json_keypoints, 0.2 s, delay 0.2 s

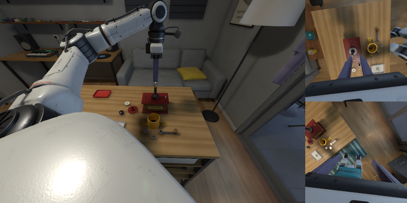R 370 -40 435, 0 0 -100, 0 -100 0, 128. L 467 403 244, -1 -1 -100, -70 -72 1, 30. Base. Head 47 42. Camera 127 61 508, 51 54 -67, 73 -68 0
{"right": {"points": [369.8, -39.8, 554.9, 369.8, 34.1, 434.9, 369.8, -113.9, 434.9]}, "left": {"points": [467.9, 403.8, 364.1, 449.3, 384.9, 244.4, 484.4, 421.0, 243.8]}, "base": [0.0, 0.0, 0.000], "head": [0.821, 0.732]}

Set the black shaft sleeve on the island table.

{"right": {"points": [370.0, -39.8, 554.9, 369.9, 34.2, 434.9, 369.9, -113.8, 434.9]}, "left": {"points": [481.1, 414.7, 352.8, 463.1, 397.0, 232.8, 498.1, 433.3, 232.8]}, "base": [0.0, 0.1, 0.000]}
